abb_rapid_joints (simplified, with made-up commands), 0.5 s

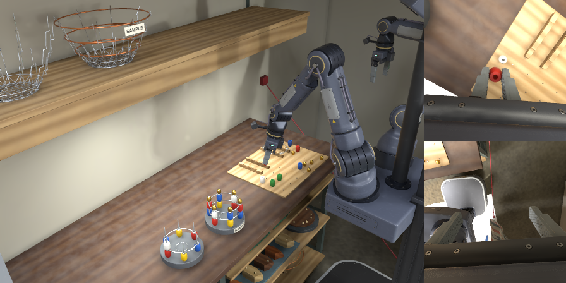R joints -17 -19 -22 103 -27 93 -6, 278 -377 377, 0 0 -100, 0 -100 0, 110. L joints -36 28 -36 120 -26 28 59, 434 216 141, 20 13 -97, 55 -84 0, 20. Torso joints 565. Base. Camera -429 1287 993, 65 -59 -48, -69 -73 -4
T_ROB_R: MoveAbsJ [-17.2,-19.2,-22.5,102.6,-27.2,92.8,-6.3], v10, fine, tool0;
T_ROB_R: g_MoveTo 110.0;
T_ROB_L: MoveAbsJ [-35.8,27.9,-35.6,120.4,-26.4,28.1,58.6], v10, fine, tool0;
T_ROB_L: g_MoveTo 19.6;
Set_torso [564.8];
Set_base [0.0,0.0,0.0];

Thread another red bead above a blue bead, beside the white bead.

T_ROB_L: MoveAbsJ [-14.8,18.7,-33.4,115.1,-24.3,31.4,34.6], v300, fine, tool0;
T_ROB_L: g_MoveTo 10.4;
